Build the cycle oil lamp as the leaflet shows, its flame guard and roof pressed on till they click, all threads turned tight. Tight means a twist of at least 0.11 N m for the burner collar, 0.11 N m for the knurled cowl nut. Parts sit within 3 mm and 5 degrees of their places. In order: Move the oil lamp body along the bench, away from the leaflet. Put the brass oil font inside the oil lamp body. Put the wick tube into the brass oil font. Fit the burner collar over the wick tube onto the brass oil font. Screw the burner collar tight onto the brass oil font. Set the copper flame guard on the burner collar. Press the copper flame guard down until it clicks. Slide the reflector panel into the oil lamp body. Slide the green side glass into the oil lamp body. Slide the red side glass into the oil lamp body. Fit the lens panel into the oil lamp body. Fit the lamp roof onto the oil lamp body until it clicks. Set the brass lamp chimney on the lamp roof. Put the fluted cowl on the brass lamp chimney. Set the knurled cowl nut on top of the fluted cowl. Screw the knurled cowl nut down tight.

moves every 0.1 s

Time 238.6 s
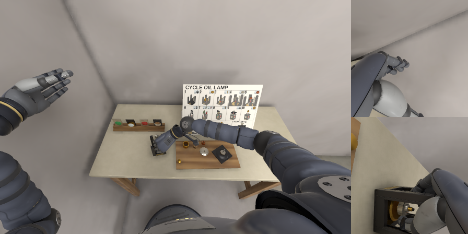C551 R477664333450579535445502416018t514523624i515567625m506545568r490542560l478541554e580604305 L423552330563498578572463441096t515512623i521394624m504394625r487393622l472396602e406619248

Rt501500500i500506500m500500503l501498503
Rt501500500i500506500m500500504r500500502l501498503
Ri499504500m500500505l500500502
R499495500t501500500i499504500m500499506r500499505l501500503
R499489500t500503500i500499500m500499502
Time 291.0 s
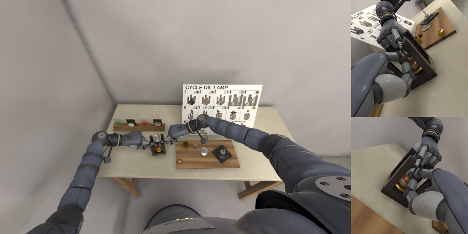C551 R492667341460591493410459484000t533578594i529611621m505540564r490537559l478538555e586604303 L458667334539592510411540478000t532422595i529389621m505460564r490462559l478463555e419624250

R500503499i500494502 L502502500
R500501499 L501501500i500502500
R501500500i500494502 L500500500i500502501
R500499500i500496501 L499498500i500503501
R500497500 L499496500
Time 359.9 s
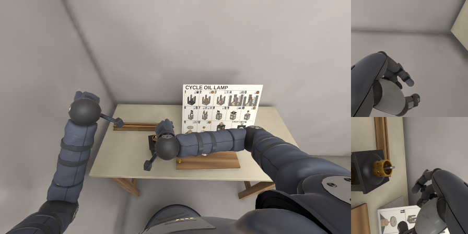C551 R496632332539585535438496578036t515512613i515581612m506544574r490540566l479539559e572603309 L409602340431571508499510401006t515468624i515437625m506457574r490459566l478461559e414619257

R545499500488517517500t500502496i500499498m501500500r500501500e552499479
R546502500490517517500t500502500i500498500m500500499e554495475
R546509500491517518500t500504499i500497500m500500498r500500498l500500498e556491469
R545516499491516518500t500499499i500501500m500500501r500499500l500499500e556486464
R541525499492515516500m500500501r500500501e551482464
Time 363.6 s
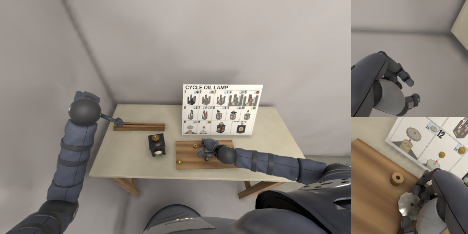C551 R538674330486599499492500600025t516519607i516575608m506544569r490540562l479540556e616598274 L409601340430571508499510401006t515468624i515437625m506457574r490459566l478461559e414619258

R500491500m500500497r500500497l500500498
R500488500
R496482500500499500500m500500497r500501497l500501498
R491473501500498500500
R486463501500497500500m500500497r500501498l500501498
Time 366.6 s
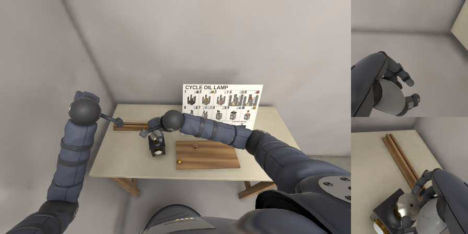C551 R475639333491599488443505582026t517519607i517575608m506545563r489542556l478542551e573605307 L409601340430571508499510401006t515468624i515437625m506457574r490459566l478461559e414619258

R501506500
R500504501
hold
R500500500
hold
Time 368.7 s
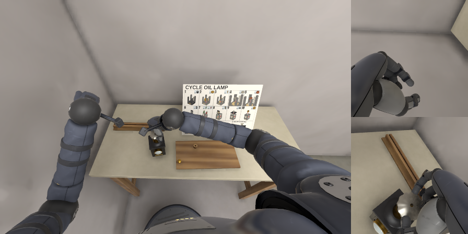C551 R475637333491599487443506582026t517519607i517575607m506545563r489542556l478542551e572605307 L409601340430571508499510401006t515468624i515437625m506457574r490459566l478461559e414619258

hold
R500501500497500500500
R500502500494500499500
R500503500493500499500
R499504500494500499500
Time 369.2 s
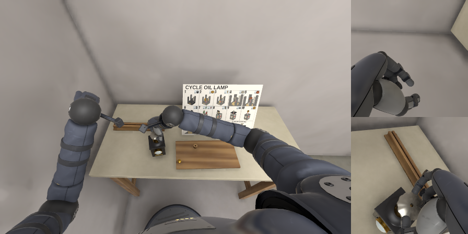C551 R475638333492598480443512581026t517519607i517575607m506545563r489542556l478542551e571605308 L409601340430571508499510401006t515468624i515437625m506457574r490459566l478461559e414619258

R500506500496500499500e499498502
R500507499
hold
hold
R500500500
hold
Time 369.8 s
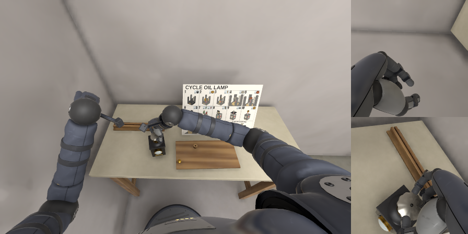C551 R475640333493597477443516581026t517519607i517575607m506545563r489542556l478542551e571604308 L409601340430571508499510401006t515468624i515437625m506457574r490459566l478461559e415619258

R500501500
R500503500
R500505500
R500506500
R500506500
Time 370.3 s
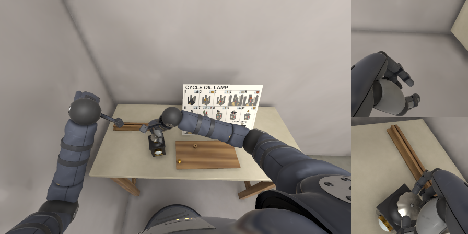C551 R475643333493597477443516581026t517519607i517575607m506545563r489542556l478542551e571605307 L409601340430571508499510401006t515468624i515437625m506457574r490459566l478461559e414619258

hold
Rt499508497i500493499r500501500
hold
hold
Rt500504499i501496500
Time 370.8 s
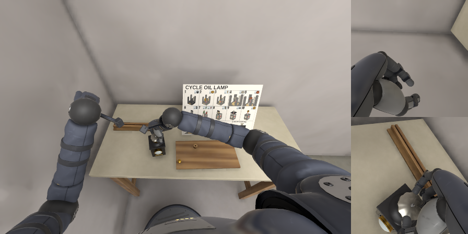C551 R475643333493597477443515581025t516520607i516575607m506545563r490543556l478542551e571605307 L409601340430571508499510401006t515468624i515437625m506457574r490459566l478461559e414619258

Rt501500500i500499500r500499500
Rt500498500i500501500
Rt499497501i500503500
Rt499496502i499504502
Rm500500501
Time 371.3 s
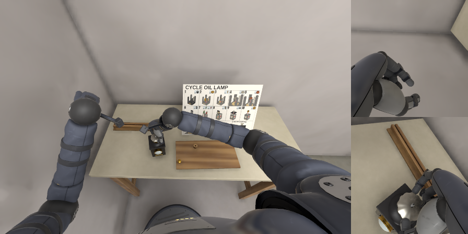C551 R475643333493597477443516581032t516515608i516579609m506545563r490542556l478542551e571605307 L409601339430571508499510401006t515468624i515437625m506457574r490459566l478461559e414619258

Rm500499505r500498503l500499501
Rm500500506r500498506l501498505
R500498499m500500506r500499505l500499504
R500494499m500500506l501499506
R500489500m500499505r500500502
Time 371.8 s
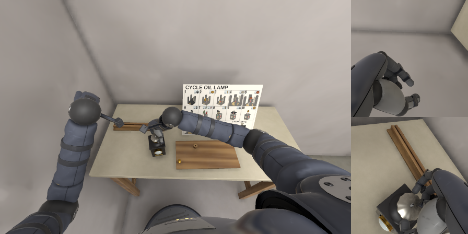C551 R475641332493597477443516581033t515514609i515580610m506544572r490540562l478540557e571605307 L409601340430571508499510401006t515468624i515437625m506457574r490459566l478461559e414619258

R500483500r500500502l501499504
R500482500r500500502
R500487500r500500502
R500492500r500500502
hold
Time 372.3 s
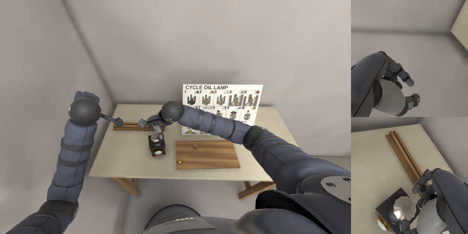C551 R475634333493597477443515581032t515514609i515580610m506543574r490540565l479539560e571603310 L409601340430571508499510401006t515468624i515437625m506457574r490459566l478461559e414619258

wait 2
Rt500499501i500501502m500500501
Rt501495507i501507509m499501512
Rt503487513i502516514m498512533
Rt500480512i504521511m499542546
Rt499481507i507516505m501555535
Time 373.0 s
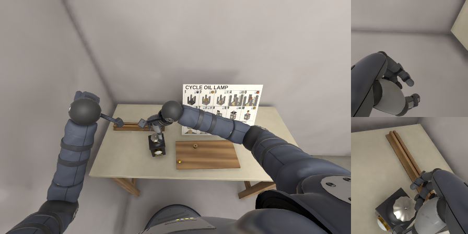C551 R475635333493597477443516581063t517500622i517598624m504558611r490540566l479539560e570603310 L409601340430571508499510401006t515468624i515437625m506457574r490459566l478461559e414619258

Ri506507500m502544515
Rt499494500i504502500m502525502
hold
hold
hold
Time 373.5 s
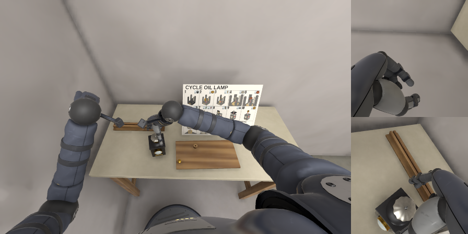C551 R475635333493597477443516581096t515488623i524606624m507606626r490540566l479539560e570603310 L409601340430571508499510401006t515468624i515437625m506457574r490459566l478461559e414619258

hold
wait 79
R502498498501497500500t500511501i500490501m500494499 L503503499498501498500t500507500i500493500
R506496496501493500500t500516501i500485501m500488499 L507506499496503494500t500516500i500485500
R511494493502488500500t500514500i500487500m500488500 L514512498494506489500t500523500i500478500
R515492490504482500500t500512500i500489500m500487501 L520517498491508485500t500526500i500475500
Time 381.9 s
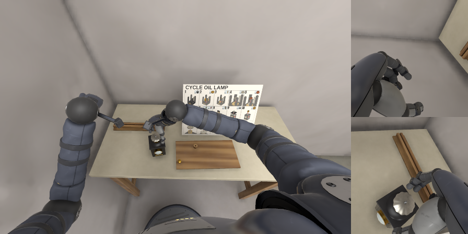C551 R479633330497598479432513572073t515504624i524590625m507593625r490540566l479539560e574601310 L414606339440580507493503400035t515487625i515418626m506457574r490459566l478461559e417620258

R519492488505477500500t500514500i500488500m500487500 L525521497489510482500t500523500i500478500e510502503
R522494487505475501500t500514500i500488500m500488500 L527523497488511479500t500514500e502499502
R522496486505474501500t500512500i500488500m500488500 L527525497487511478500e499499501
R522498485505474501500t500509500i500488500m500488500 L526525497488511479500e497499500
R522502486505474501500t500507500i500495500m500489500 L528527494489512479500e499503495
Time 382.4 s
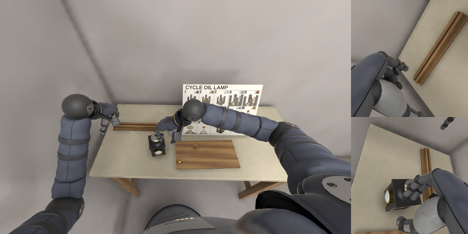C551 R491630323503599489406506533035t515522624i524571625m507573625r490540566l479539560e589595308 L430620337475597495470488405062t515506625i515400626m506457574r490459566l478461559e418620259

R523508487505474502500t500502500i500496500m500495500 L529529490490513479500e496504489
R522520487504475502500t500502500m500497500 L530531484493515480500e499509479
R520532487504477502500t500502499i500497499m500498499 L529532476497515481500
R517540489503481502500t500501500i500499500m500499500 L526532468503514484500
R514544491502485502500t500503500i500498500m500498500 L522530462510512488500
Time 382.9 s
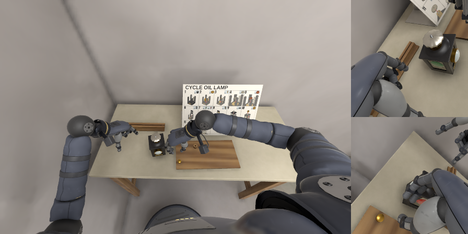C551 R502646317501600498400501492028t515525624i524568625m507568625r490540566l479539560e600593301 L446638324507600493443498418062t515506625i515400626m506457574r490459566l478461559e419626244

R511541493502488502500t500508499i499496500m500496499r500500497l500500498 L518527456516510492500
R509535494502490501500t500499500i500501500m500501500r500500501l500501500 L514523453519508496500e510507416
R505525497502494500500r500500501l500500501 L509518455520505499500e511498418
R502515498501497500500m500502501l500500501 L506514461519503500500e509490426
R501507500 L503510473513502501500
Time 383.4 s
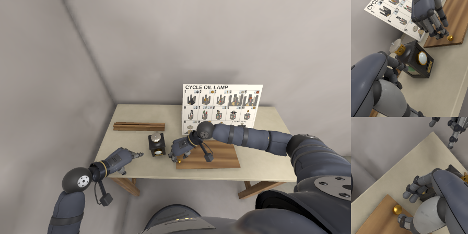C551 R505660315500600500402500479028t515525624i524568625m507568625r490540566l478539560e601597297 L453648303512596526434527430062t515506625i515400626m506457574r490459566l478461559e424628202

L501506485508501501500
L501503494
hold
L500501500500500500500
hold
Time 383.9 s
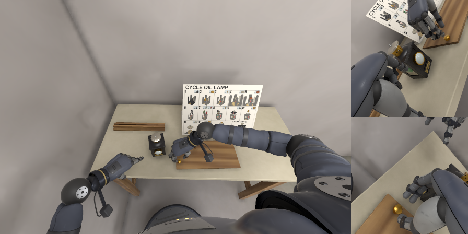C551 R505661315500600500402500480028t515525624i524568625m507568625r490540566l478539560e601597297 L453649300512594531433531432062t515506625i515400626m506457574r490459566l478461559e425625193

hold
R500505500
R499511500
R499514500499500500500
R500515500
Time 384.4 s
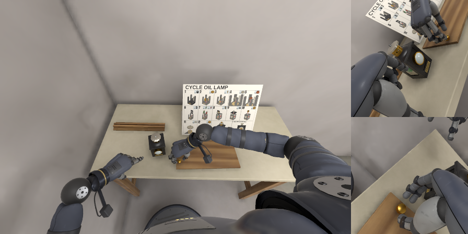C551 R505665315500600500402500479028t515525624i524568625m507568625r490540566l478539560e600599296 L453649300512594531433531432062t515506625i515400626m506457574r490459566l478461559e425625193

R500514500
R500510500t500504500i500496500m500495500
R500505500i500495500
Rt500504500i500495500m500494500
Rt500503500i500495500m500494500
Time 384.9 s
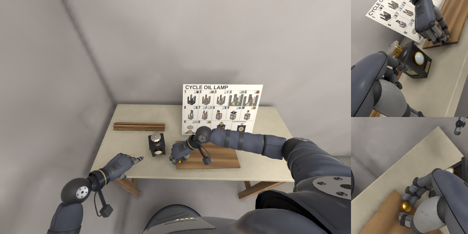C551 R505669315500600500402500479018t515529624i524563625m507562626r490540566l478539560e599600296 L453649300512594531433531432062t515506625i515400626m506457574r490459566l478461559e425625193

Rt500503500i500495500m500494500
Rt500503500i500495500m500494499
Rt499499500i500495500m500499499
Rt499500500i500498500m500498499
Rt500506499i499499499m499497499r500500499
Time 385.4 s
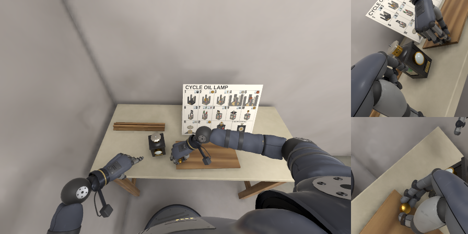C551 R505669315500600500402500480014t515529625i524558626m507558625r490540566l478539560e599600296 L453649300512594531433531432062t515506625i515400626m506457574r490459566l478461559e425625193

Rt501511498i499498499m499495499r500500497l501500497
R500499500t501509498m500497499 L501499499
R500494500t501508498i500496499m500496498r500500497 L504498496502501500500
R500486500r500500497l501500497 L510498492505501500500
R498476501500498501500 L520496486510503501500
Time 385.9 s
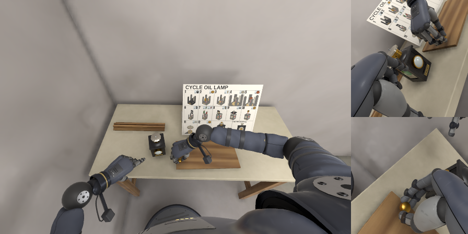C551 R505665315500600500402500479011t515532624i524558626m506557625r490540561l479539556e600599296 L456648298512593536432534435062t515506625i515400626m506457574r490459566l478461559e426624190

R495467503500495501500r500500497l500500498e500487512 L529494483515506503500
R493457505500492500500r500501497l500500498 L531497490518507508500
R491451506500490499500 L529502500519508514500e511496489
R489449507500489500500r500501498l500501498 L524505510518509517500e509502501
R488450508499488500500t501509497i498495498m500496498r500501498 L520507516517509519500e507507510
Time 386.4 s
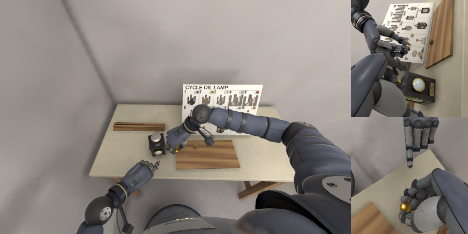C551 R500640319499600500407500462011t516532624i524558626m506557625r490541558l479540552e597591305 L471648298500577564416534459062t515506625i515400626m506457574r490459566l478461559e432621182

R483457511499483500500t500508498 L517508520516508520500
R477466514500478500500t500509497r500501499l500501499 L514510522516507521500
R473480516500474500500t500508498i499496499m500497499r499501499 L512510523515507521500
R472493517500472500500r499501499l500501499 L511510524514507520500
R472500518500471499500t501508498 L508510525512506517500
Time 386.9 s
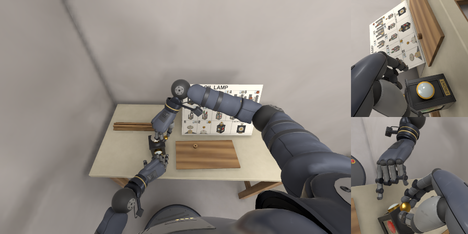C551 R487627327499600500434499425011t515531624i523559626m506557625r490542556l478541551e577587319 L478652312484552584403507477062t515506625i515400626m506457574r490459566l478461559e435626192

R472502518500472499500t501509497m500496498r500501500 L505511526509505512500
R474504516500474500500t501510497i499494498m500495498 L500510525505503506500
R478507513500477500500 L497508522e498506521
R486510508501486500500t500508498i499495498m499496499 L496506517e500504516
R494511503501494500500t500507498i499496498m499497499 L498504512t500497500i500503500e498502513
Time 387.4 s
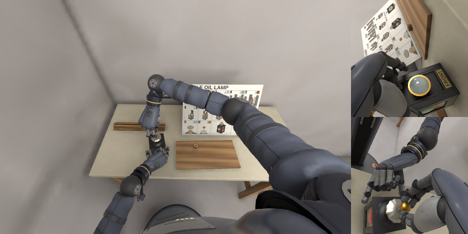C551 R476631333500600499468500405011t515532624i523558625m506557626r490543556l478542551e551583324 L478656324483545588402500481062t515506625i515401626m506457574r490459566l478461559e434630204

R500508501 L500502506t500496500i500504500e498501508
L500501502i500504500e500501502
Ri500496499 Lt500497500i500503500
Lt500497500i500504500
Lt500497500
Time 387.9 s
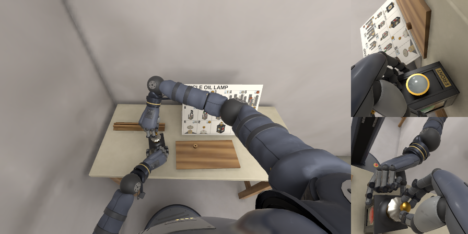C551 R476632334500600500469500405011t515532624i524559625m506557626r490543556l478542551e549584324 L477657325483545587402500481052t515500625i516408626m506457574r490459566l478461559e433630206

Lt500497500i500503500
Lt500497500i500503500
Li500503500
Lt500497500i500498500
hold
Lt500497500
hold
Lt500497500i500499500
Lt500500499i500501500
Lt500496500i500506500m500500499r500500499l501500499
Lt500491500i500510501m500500497r500500497l501500497
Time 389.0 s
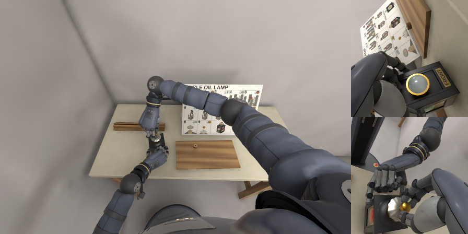C551 R476632334500600500468500405011t515532624i524558625m506557626r490543556l478542551e549584324 L477657325483545587402500481046t515494624i515409626m506457574r490459565l478461559e433630206

Lt500490500i500510500
Lt500488500i500511500m500500497r500500497l501500497
Lm500500497r500500497
Lm500500497l500500498
Lm500500497r500500497l500500498
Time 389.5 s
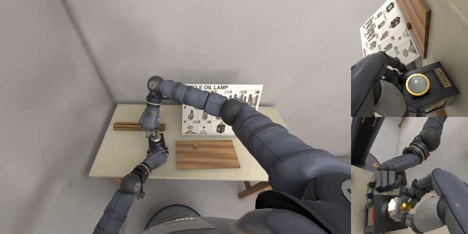C551 R476632334500600500468500405011t515532624i524558625m506557626r490543556l478542551e549584324 L477657325483545587402500481044t515493625i515411626m506456569r490460561l479460555e433630206

Lm500500497l500500498
Lm500500497r500499497l500499498
hold
Lm500499498l500499499
Li501511500m500499498r499499499l500499499
hold
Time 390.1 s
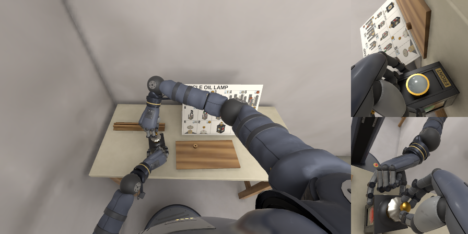C551 R476632334500600500468500405011t515532624i524558625m506557626r490543556l478542551e549584324 L477657325483545587402500481045t515493625i515411626m506455563r490458557l478459551e433630206

hold
R500502499501500501500 Lr500499499
R499505498501500502500
R500507498
R500506499
R500504500
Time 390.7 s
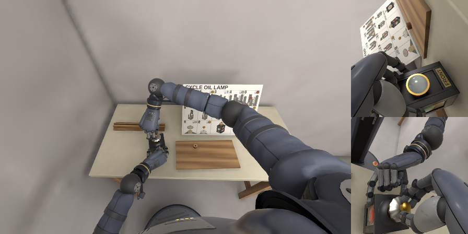C551 R475635333498600501468500405011t515532624i524558625m506557626r490543556l478542551e550585323 L477657325483545587402500481045t515493625i516411626m506455563r490457556l478459551e433630206

hold
hold
R501500501500521499500t501508498i498494498m501496498 L501501500t500486499i500513500
R501500501499543499500t501512496i498492497m500494497e539509495 L501502500t501480498i501519499
R502500501499551500500 L501502499t501479498i501520499
